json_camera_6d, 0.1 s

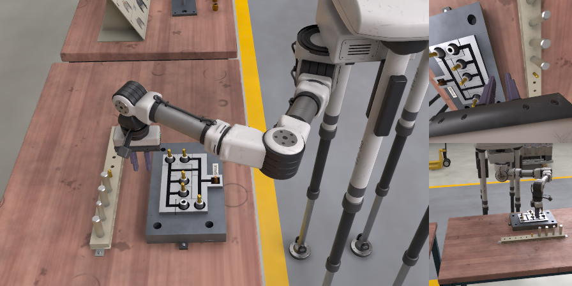R -188 58 1264, 1 71 70, -100 3 -1, 22. Base. Camera 1895, -1 -72 -70
{"arm": {"position": [-0.188, 0.058, 1.264], "rotation": [0.025, 0.700, -0.714, -1.000, 0.027, -0.008], "gripper": 0.022}, "base": [0.000, 0.000, 0.000]}

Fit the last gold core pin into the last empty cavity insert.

{"arm": {"position": [-0.248, 0.043, 1.289], "rotation": [0.024, 0.699, -0.715, -1.000, 0.024, -0.010], "gripper": 0.022}, "base": [0.000, 0.000, 0.000]}
